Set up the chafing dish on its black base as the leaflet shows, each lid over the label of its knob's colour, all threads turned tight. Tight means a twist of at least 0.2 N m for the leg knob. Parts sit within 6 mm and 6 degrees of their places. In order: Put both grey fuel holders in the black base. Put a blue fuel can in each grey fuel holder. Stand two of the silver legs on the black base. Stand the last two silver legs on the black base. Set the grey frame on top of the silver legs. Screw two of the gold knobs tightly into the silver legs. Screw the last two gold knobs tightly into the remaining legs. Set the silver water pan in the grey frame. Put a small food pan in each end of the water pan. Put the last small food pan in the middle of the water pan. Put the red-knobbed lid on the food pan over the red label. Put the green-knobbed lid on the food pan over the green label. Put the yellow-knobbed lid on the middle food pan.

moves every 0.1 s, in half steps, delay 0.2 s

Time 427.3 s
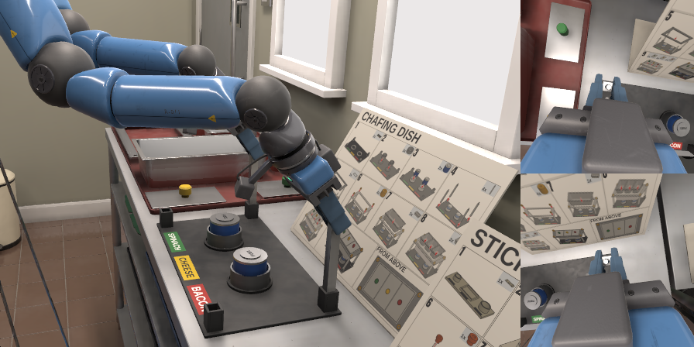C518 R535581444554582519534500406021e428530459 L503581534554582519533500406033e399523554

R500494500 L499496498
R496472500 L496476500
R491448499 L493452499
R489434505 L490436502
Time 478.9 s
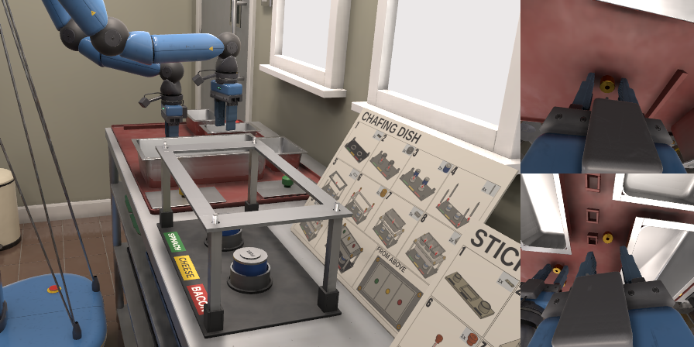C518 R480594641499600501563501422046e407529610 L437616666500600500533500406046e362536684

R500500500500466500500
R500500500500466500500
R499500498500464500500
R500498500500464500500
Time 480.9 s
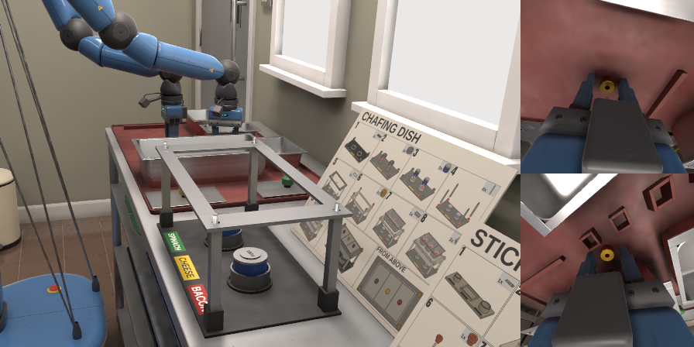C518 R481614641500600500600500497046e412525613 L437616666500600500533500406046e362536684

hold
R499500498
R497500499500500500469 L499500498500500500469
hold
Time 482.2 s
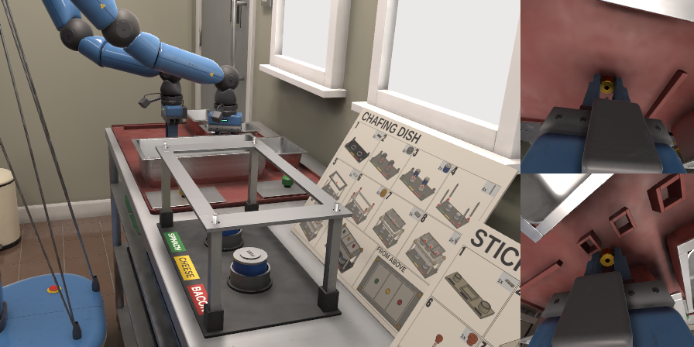C518 R480615641500600500600500497026e413525613 L437616666500600500533500406026e362536684

R499414498 L517444484500474500500
R502410484 L526444479500466500500
R506420463 L529446477500464500500
R509438438 L529446477500464500500
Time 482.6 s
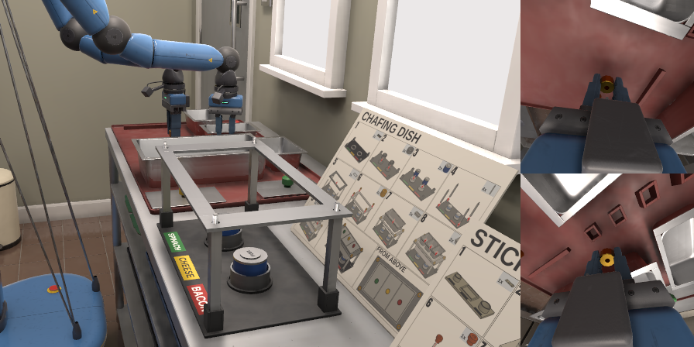C518 R481601641501600500600499497026e408528611 L440606664500600500546500411026e363536683

R513452417 L529446477500464500500
R515460405 L529446477500464500500
R516462403 L527446476500464500500
R516462403 L527444476500464500500
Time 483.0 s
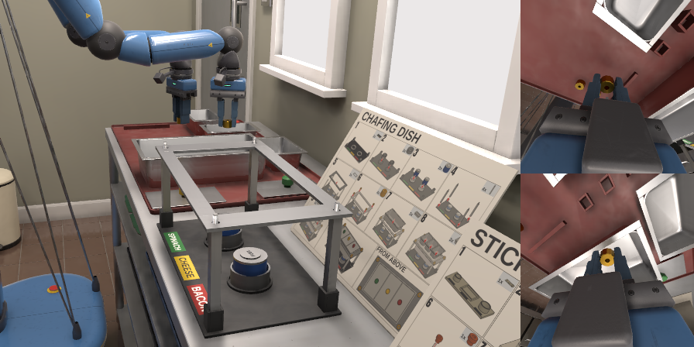C518 R483587623500600500600500497026e406531603 L447593658500600500571500430026e370531680

R516462403 L528444478500464500500
R517462404 L529446477500466500500
R517462404 L529446477500466500500
R516460403 L528446478500464500500
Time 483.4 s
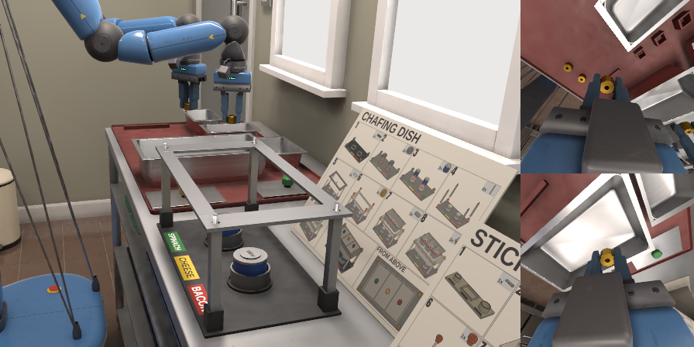C518 R486580604500600500600500497026e407531597 L453582654500600500586500449026e375527677

R514462403 L528446478500464500500
R515462405 L528444478500464500500
R517460404 L528444478500464500500
R517460404 L524452479500468500500
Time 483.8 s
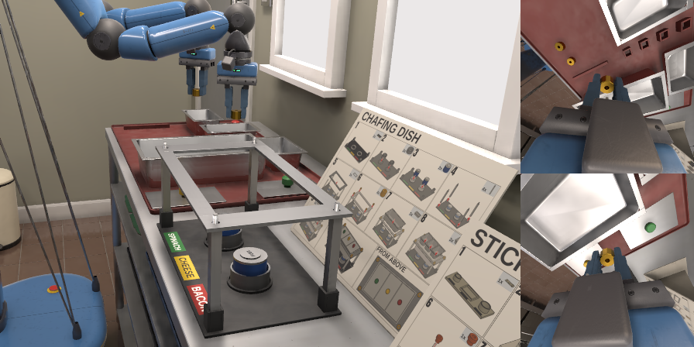C518 R491570580500600500600500497026e412528586 L460569648500600500597500478026e385519673

R515462405 L517464484500476500500
R513466417 L511478491500486500500
R509474438 L504490498
R506484461
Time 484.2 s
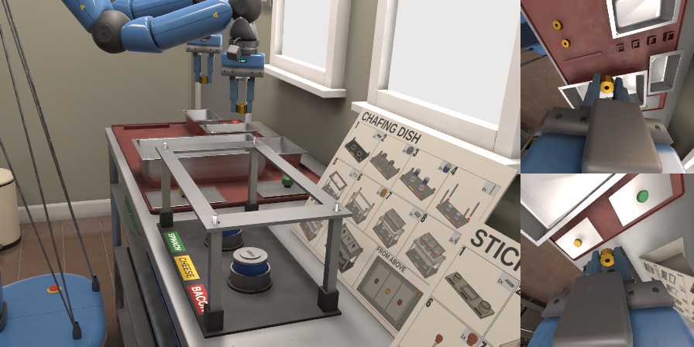C518 R494562560500600501600500497026e418522577 L464561644500600500600500496026e390513670

hold
R500496500
R499498503
hold
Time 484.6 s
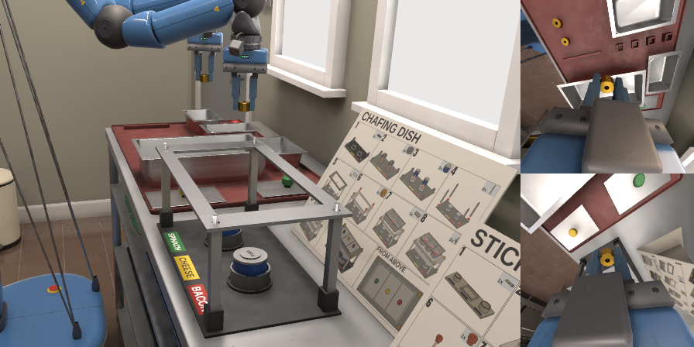C518 R495561555500600500600500497026e420520575 L464560645500600500600500496026e390513670

hold
hold
B500497500
B500492500
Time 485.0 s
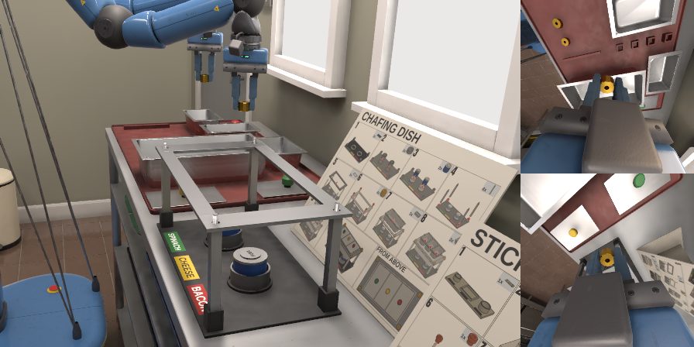C518 R495561555500600500600500497026e420521575 L464560645500600500600500496026e390513670

B500485500
B500479500
B499474500
B499469500
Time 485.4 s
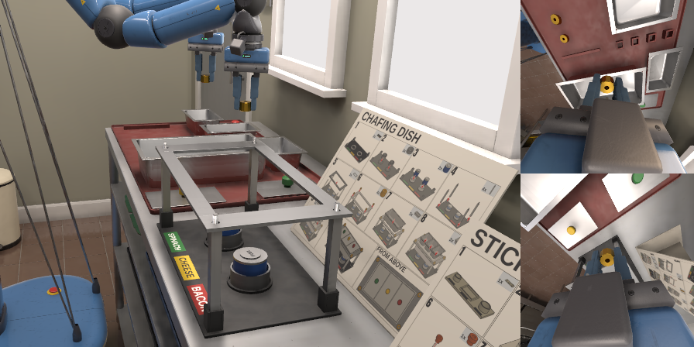C518 R496560550500600500600500497026e421521569 L466560640500600500600500496026e392513665

L500498496 B500464500
B500460500
B499457500
B499453500
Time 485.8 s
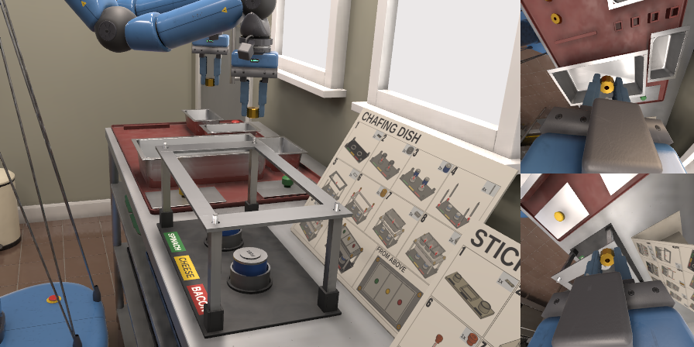C518 R501560537500600500600500497026e425521559 L470560627500600500600500496026e395513654

B499450500
B500448500
B499447500
B499446500
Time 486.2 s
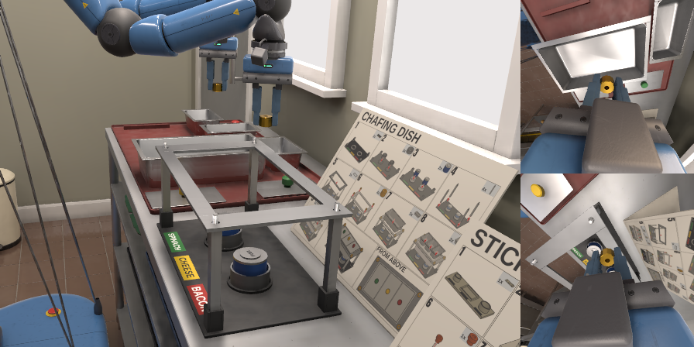C518 R508560514500600500600500497026e433521534 L478560604500600500600500496026e403513629

B499446500
B500446500
B500447500
B499449500
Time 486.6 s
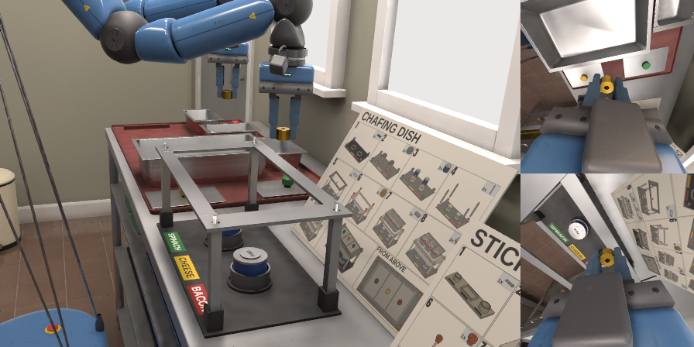C518 R516561491500600500600500497026e441521511 L486560581500600500600500496026e411513606

B499452500
B499454500
B500458500
B499462500
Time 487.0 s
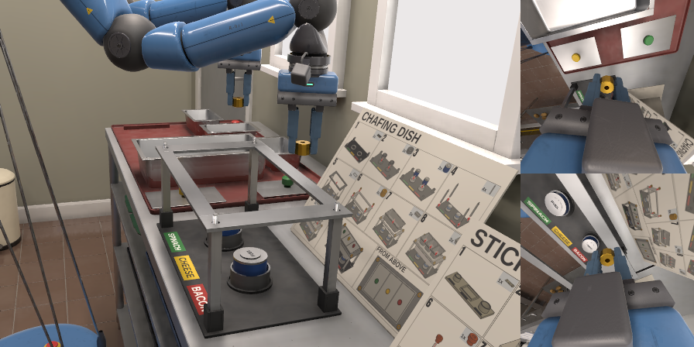C518 R523561470500600500600500497026e448521490 L493560560499600500600501496026e418513586

B499466500
B500471500
B500477500
B500482500
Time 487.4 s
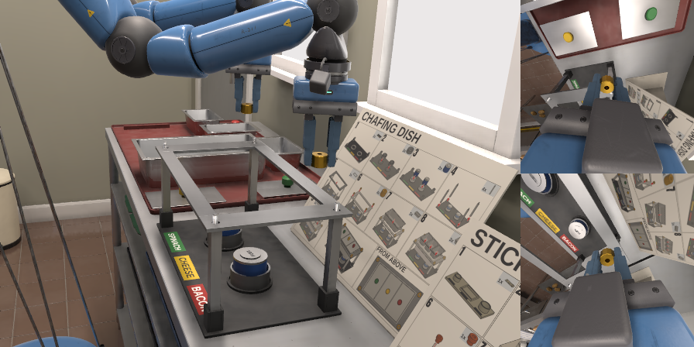C518 R527561457500600500600500497026e452521479 L497560547499600500600501496026e422513574

B500487500
B500493500
hold
hold
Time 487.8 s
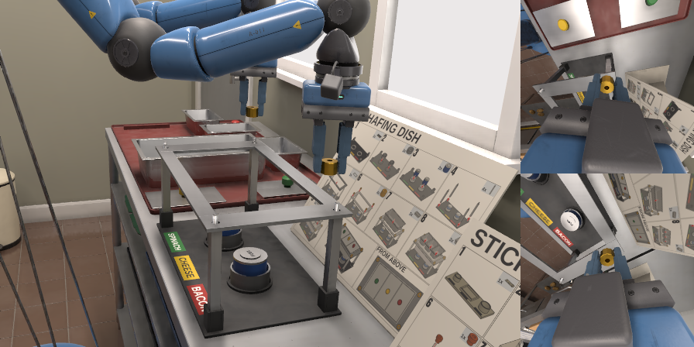C518 R530561450500600500600500497026e455521470 L500560540499600500600501496026e425513565

R510498492500498500500 L505500491500498500500
R522502480 L515506479
R521510478 L515512479499498498500
R512520486 L508520488
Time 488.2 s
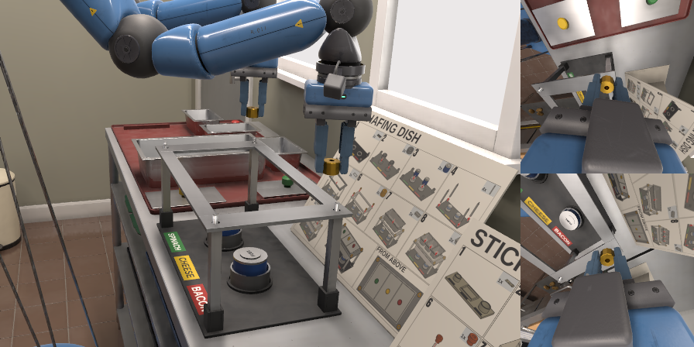C518 R532561449500600500600500498026e457518469 L501561538499600500600501497026e426510564

R502524495 L502522495
R498522501 L498520501
R497514503 L497514503
R497510503 L499510503
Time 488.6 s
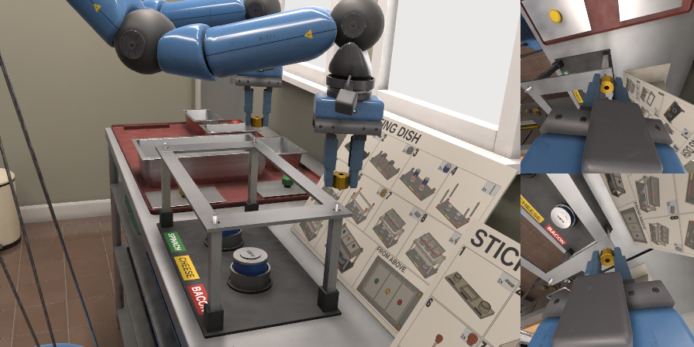C518 R534565446500600501600500498026e458517468 L502565536500600500600500498026e427510564

L500504500
hold
hold
hold
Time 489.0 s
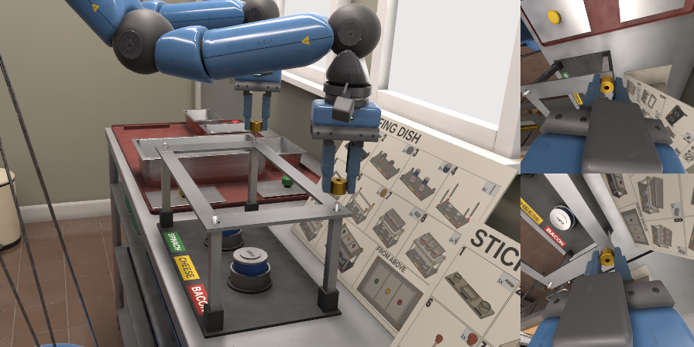C518 R534567447500600500600500498026e457518468 L502567537500600500600500498026e427510564

R498502490 L496502491
R497506482 L495508483
R498508484 L498510484
R500510489 L498510490
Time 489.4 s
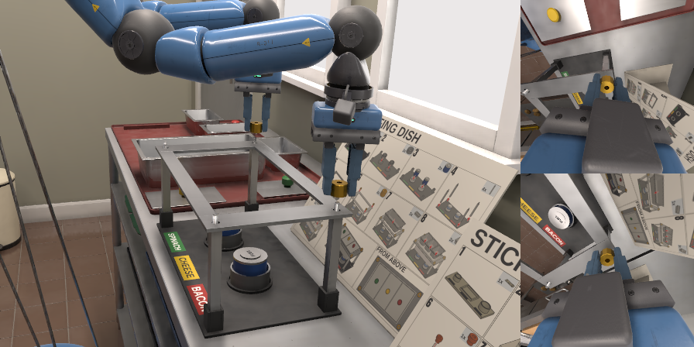C518 R533568445500600500600500498026e457517467 L502568535500600500600500498026e427509563

R500512494 L498512494
R499512498 L499514498
R498512501 L499514503
R501512502 L501510502
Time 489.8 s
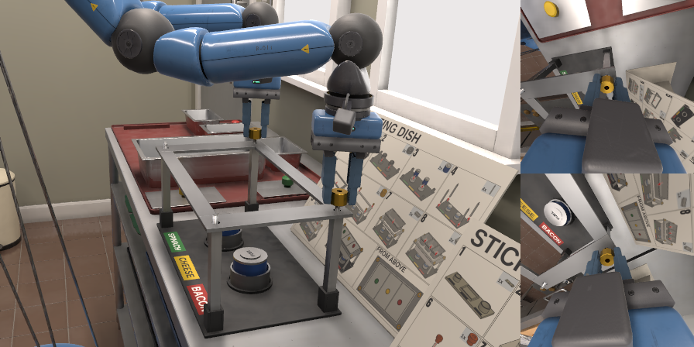C518 R533571443500600500600500498026e457517467 L502571533500600500600500498026e427509562

R500506500 L500506500
hold
hold
hold
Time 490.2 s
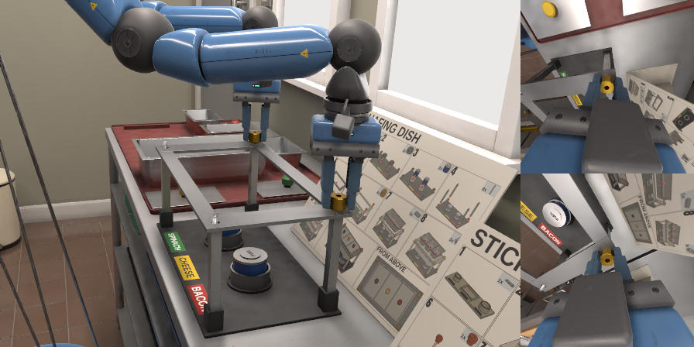C518 R533572443500600500600500498026e457517467 L501572533500600500600500498026e427508562

R500504500500544500500 L500504500500544500500
R500504500500588500500 L500504500500590500500
R500504500500604500500 L500504500500606500500
R502504499500606500500 L500504500500606500500
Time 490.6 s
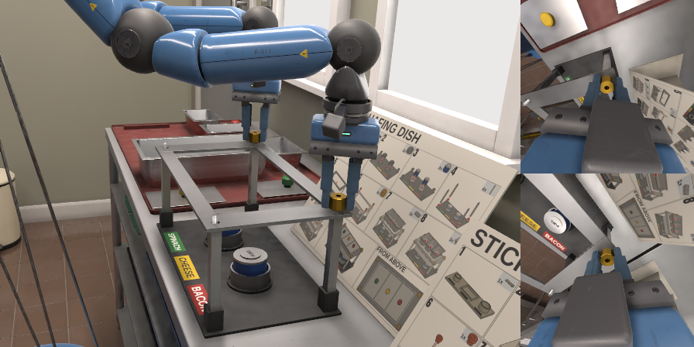C518 R533572443500600500594500466026e457517467 L502572533500600500594500466026e427508562

R502504499500608500500 L500504500500606500500
R502504499500608500500 L500504500500608500500
R502504499500606500500 L500504500500608500500
R502504499500606500500 L500504500500606500500
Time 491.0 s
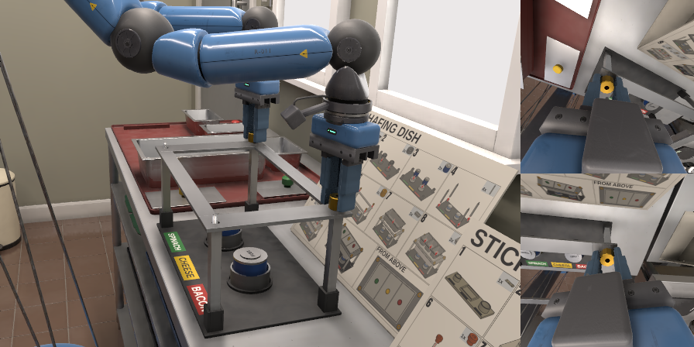C518 R533572443500600500541500409026e457517467 L502572533500600500541500409026e427508562

R502504499499608498500 L500504500500606500500
R502504499499608498500 L500504500502608499500
R502504499500608500500 L500504500502608499500
R502504499500606500500 L500504500500606500500
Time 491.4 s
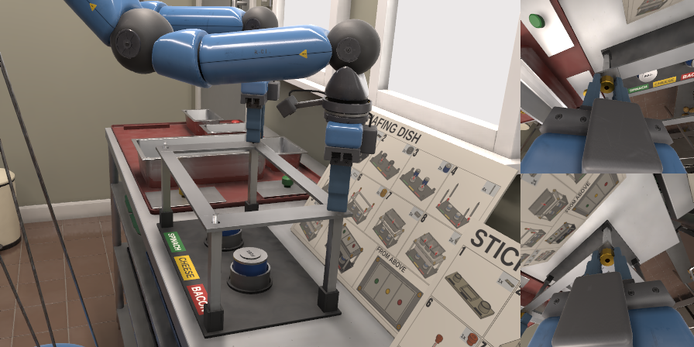C518 R533572443500600500463500407026e457517467 L501572533500600500462500407026e427508562

R502504499500606500500 L501504502500606500500
R502504499500608500500 L501504502500608500500
R502504499500608500500 L500504500500608500500
R502504499500608500500 L500504500502608499500
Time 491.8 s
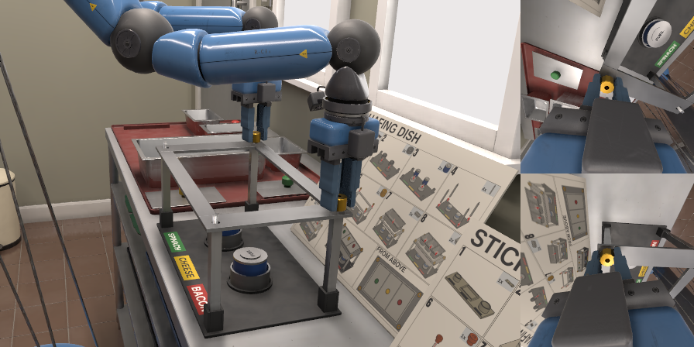C518 R533572443500600500412500453026e457517467 L501573533500600500411500454026e427508562

R502504499500608500500 L500504500502606499500
R500504500500608500500 L503504501500606500500
R500504500500606500500 L503504501500608500500
R502504499500606500500 L500504500500608500500
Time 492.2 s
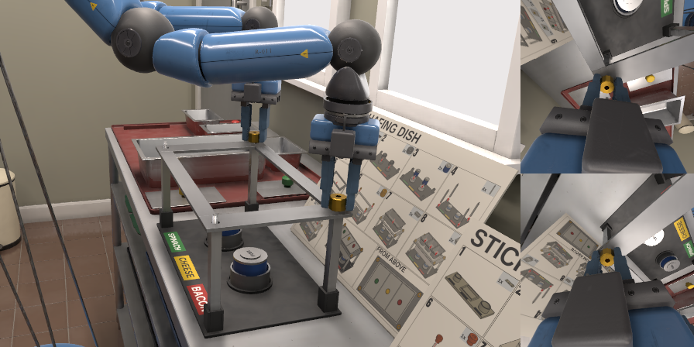C518 R533572443500600500409500541026e457517467 L501573533500600500409500541026e427508562

R502504499500608500500 L500504500500606500500
R502504499499608498500 L500504500500608500500
R502504499499606498500 L502504499500608500500
R502504499500600500510 L502504499500600500510
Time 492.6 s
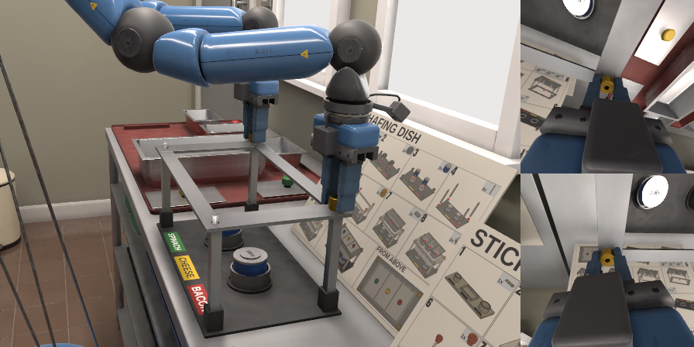C518 R533572443500600500457499590026e457517467 L501573533500600500457500590026e427508562

R500504500500562500500 L500504500500562500500
R500504500498522501500 L500504500500522500500
hold
R502502499500502500500
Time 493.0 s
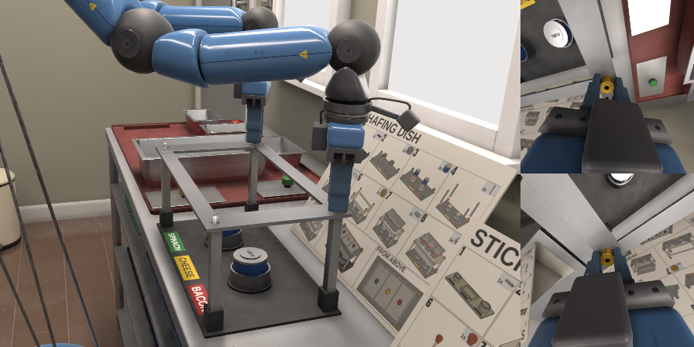C518 R533573443500600500513500599035e457517467 L501573533500600500513500599026e427508562

hold
R500498500500492500500 L500498500500494500500
R498498501500456500500 L498498501500458500500
R498498501500416500500 L498498501499418498500
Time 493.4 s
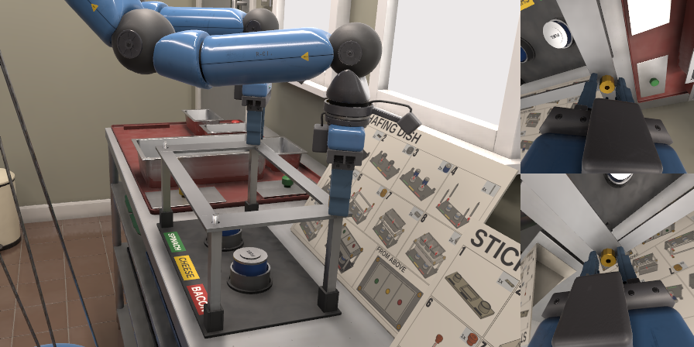C518 R534573443500600500511500599036e457517467 L502573533499600500512500599036e427508562

R498498501500400500500 L500500500500400500500
R500498500500396500500 L500500500500396500500
R500500500500396500500 L500498500500396500500
R500500500500396500500 L500500500500398500500
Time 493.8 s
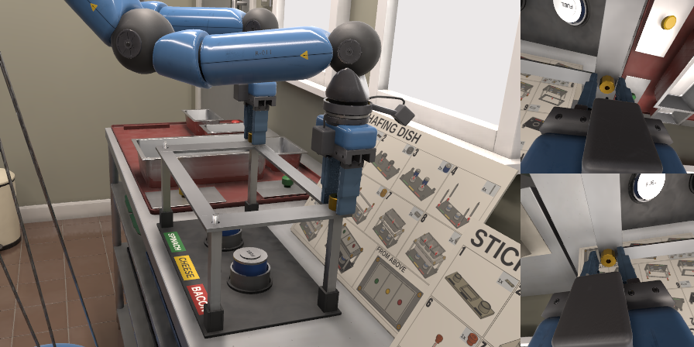C518 R533573443500600500453500588036e457517467 L502573533500600500454500589036e427508562

R500500500502396499500 L500500500500398500500
R500500500502396499500 L498500501500396500500
R498498501500394500500 L498498501500396500500
R498498501500394500500 L500498500500396500500
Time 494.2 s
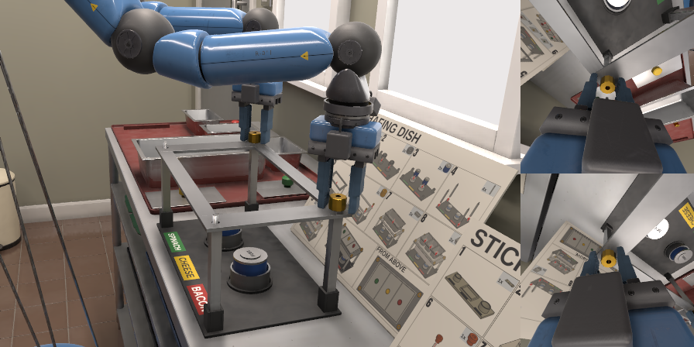C518 R534573443500600500402500519036e457517467 L502573533500600500402500521036e427509562

R500500500500396500500 L500500500500396500500
R500500500500396500500 L500500500500398500500
R500498500500396500500 L500500500500398500500
R500498500500396500500 L498498501500398500500
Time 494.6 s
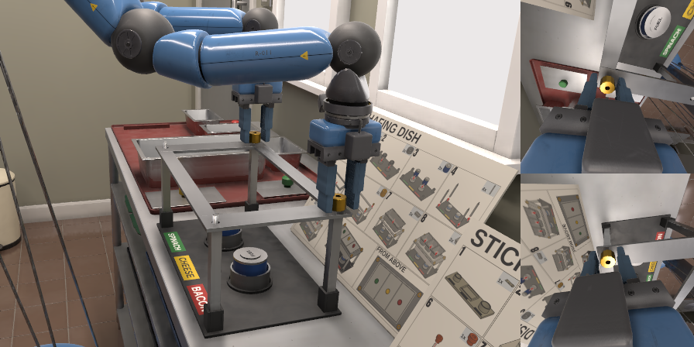C518 R533573443500600500413500451036e457517467 L502573533500600500411500453036e427509562

R498500501500396500500 L498498501500396500500
R498500501500396500500 L500500500500396500500
R500498500500396500500 L500500500500396500500
R500498500500396500500 L500500500500398500500
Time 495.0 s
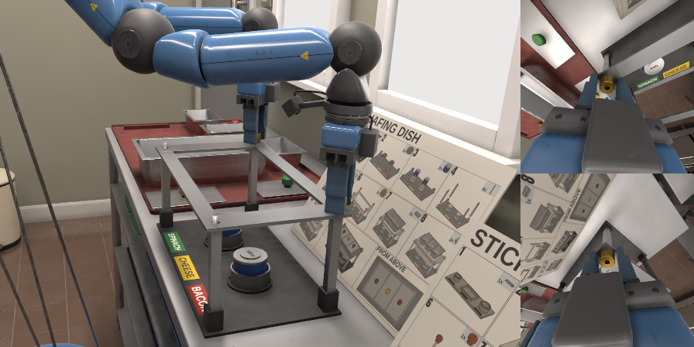C518 R533573443500600500483500401036e457517467 L502573533500600500480500402036e427509562

R500500500500396500500 L500500500500398500500
R500500500500396500500 L500498500500398500500
R500498500500396500500 L498498501500398500500
R498498501500396500500 L498498501500396500500
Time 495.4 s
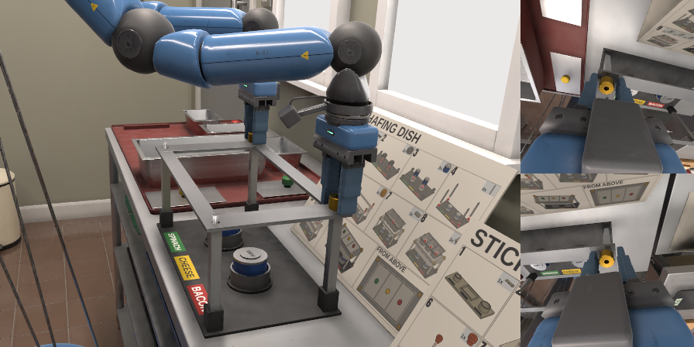C518 R534573443500600500559500419036e457517467 L502573533500600500555500416036e427508562

R498498501499396498500 L498500501500396500500
R500500500500396500500 L500500500500398500500
R500500500500396500500 L500500500500398500500
R500498500500396500500 L500498500500396500500
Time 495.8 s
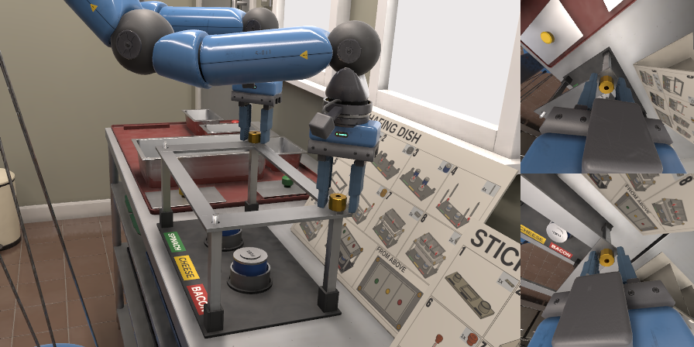C518 R533573443500600500597500475036e457517467 L501573533500600500595500470036e427508562

R497500499500396500500 L500498500500396500500
R498500501500396500478 L500498500500398500478
R500500500500396500500 L498500501500398500500
R500498500500404500500 L498500501502404499500
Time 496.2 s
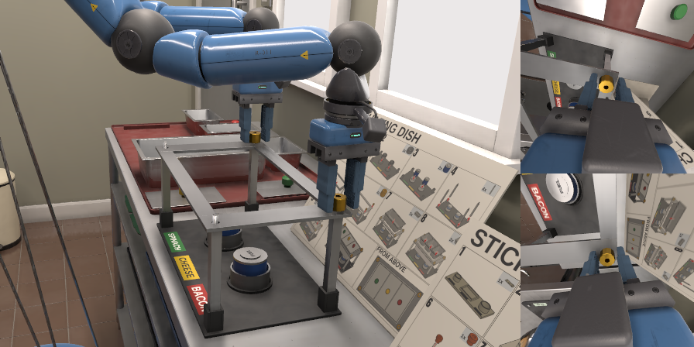C518 R533573443500600500580500560036e457517467 L502573533499600500584501555036e427508562

R500498500500440500500 L500500500502440499500
R498498501500478500500
hold
L500498500499500498500
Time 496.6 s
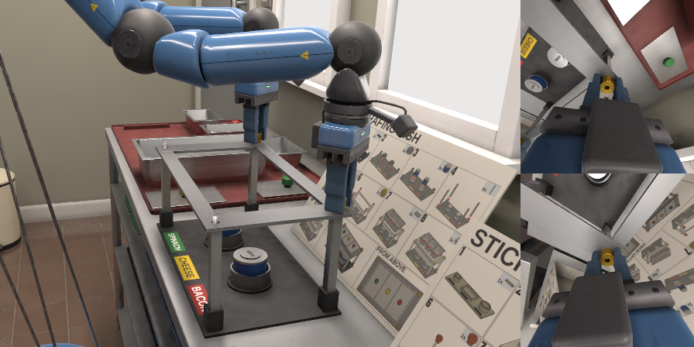C518 R534573443500600500544500590025e457517467 L502573533499600500551500586026e427508562

hold
hold
hold
hold
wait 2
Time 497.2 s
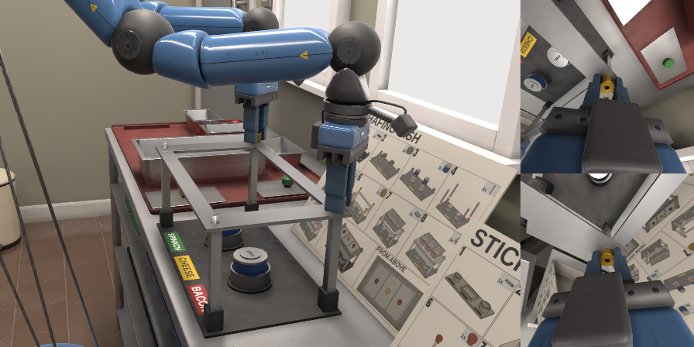C518 R533573443500600500544500590025e457517467 L502573533500600500551500586026e427508562

hold
R497498499500544500500 L499498498500544500500
R497498499500588500500 L499498498500588500500
R498498501500604500500 L500498500500602500500
R500498500500604500500 L500498500498604501500
R500498500500604500500 L500498500498604501500
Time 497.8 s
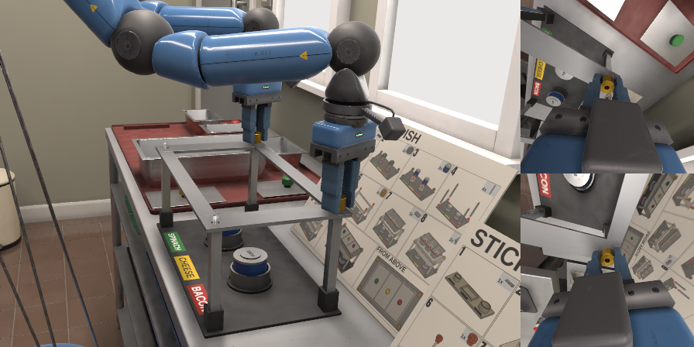C518 R533573443500600500583500555025e457518467 L502573533500600501587500550026e427508561

R500498500500604500500 L498498501500604500500
R500498500500606500500 L498498501500606500500
R500498500499606498500 L500498500500606500500
R500498500499604498500 L500498500500604500500
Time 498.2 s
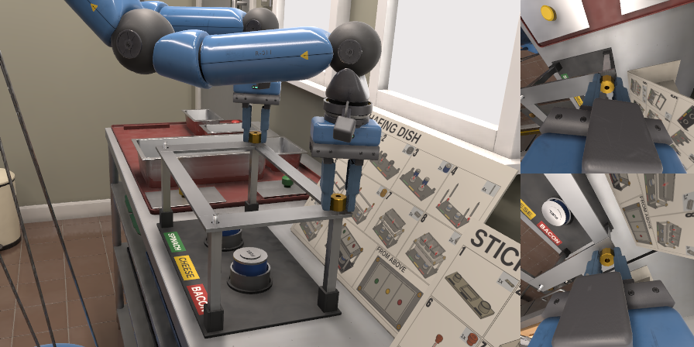C518 R533573443499600500599501489025e457517467 L502573533500600500598500482026e427508562

R500498500499604498500 L500498500500604500500
R500498500499604498500 L500498500500604500500
R502498499499604498500 L500498500500604500500
R502498499499604498500 L500498500500604500500
